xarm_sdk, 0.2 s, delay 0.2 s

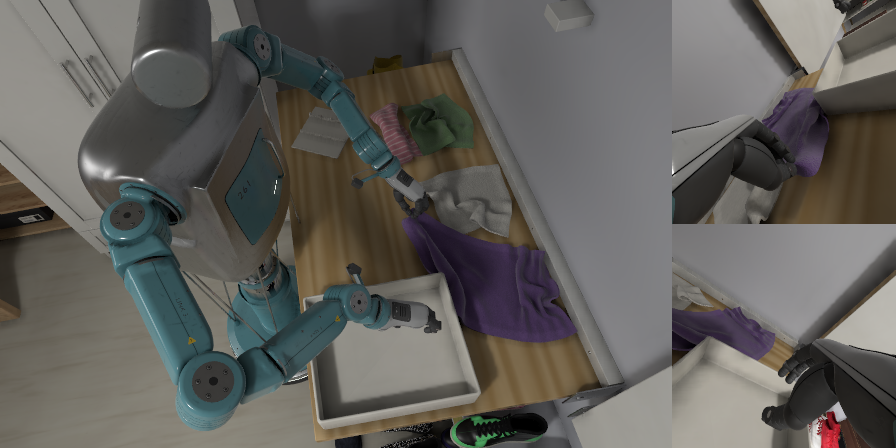R 514 -169 963, 8 11 -99, 98 19 10, 48, tips 15 16 124, 21 78 125, 4 78 125. L 448 168 882, 11 -7 -99, -97 22 -13, 0, tips 16 -42 123, 21 -56 125, 4 -54 123. Base. Camera 551 -520 1915, -24 49 -84, 95 28 -11
right.set_servo_cartesian([514.4, -168.7, 962.7, 174.1, -5.0, 101.6])
right.set_gripper_position(421)
right.move_thumb(14.7, 15.6, 124.4)
right.move_index(21.3, 78.0, 125.4)
right.move_middle(4.1, 78.3, 125.3)
left.set_servo_cartesian([447.6, 167.6, 882.3, -172.7, -2.7, -103.4])
left.set_gripper_position(0)
left.move_thumb(16.4, -42.1, 122.5)
left.move_index(21.4, -55.7, 124.6)
left.move_middle(4.5, -53.7, 123.4)
base.move(0.0, 0.0, 0.0)

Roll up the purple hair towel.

right.set_gripper_position(424)
right.move_thumb(15.1, 16.0, 124.4)
right.move_index(21.2, 77.7, 125.4)
right.move_middle(4.1, 78.4, 125.2)
left.set_servo_cartesian([411.3, 194.2, 885.3, -172.2, -2.6, -102.9])
left.move_thumb(18.3, -62.0, 113.5)
left.move_index(20.0, -40.9, 118.2)
left.move_middle(4.7, -48.7, 121.0)
